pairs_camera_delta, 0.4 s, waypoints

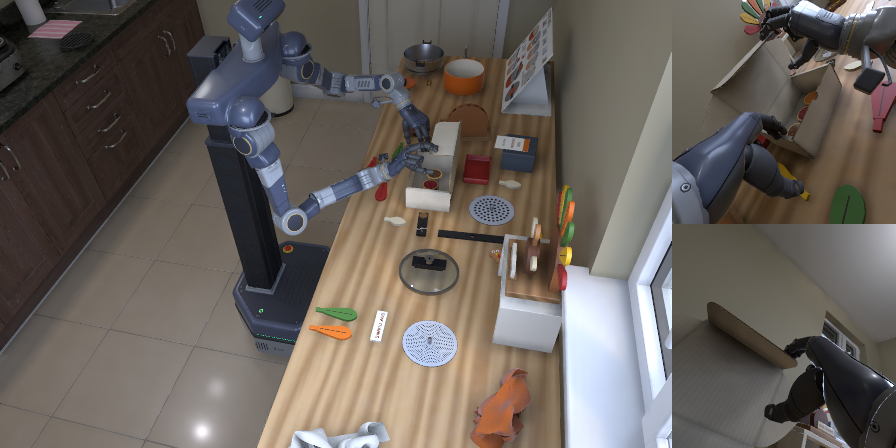R 308 -203 1764, 97 19 -17, 1 -70 -71, 78, tips 15 2 124, 24 94 125, 7 95 125, -10 40 64, -21 40 58. L 289 -288 1984, 21 82 53, -51 -37 77, 76, tips 15 -2 125, 24 -92 126, 7 -92 125, -10 -40 66, -21 -39 60. Base. Camera 1279, -8 -72 -69

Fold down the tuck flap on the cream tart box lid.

R: position x=-11 y=+12 z=+15 rotation rx=+4.0 ry=-10.1 rz=+10.6 grip=-3 thumb thumb_x=+0 thumb_y=-1 thumb_z=+0 index index_x=-1 index_y=-5 index_z=+1 middle middle_x=+0 middle_y=-2 middle_z=+0 ring ring_x=+0 ring_y=+0 ring_z=+0 little little_x=+0 little_y=-1 little_z=+2 | L: position x=+0 y=+1 z=+2 rotation rx=-0.4 ry=-1.2 rz=-0.1 grip=+1 thumb thumb_x=+0 thumb_y=+0 thumb_z=+0 index index_x=+0 index_y=+0 index_z=+0 middle middle_x=+1 middle_y=+0 middle_z=+1 ring ring_x=+0 ring_y=+0 ring_z=+0 little little_x=+1 little_y=+1 little_z=+0 | base forward=+0 left=+0 turn_left=+0.0
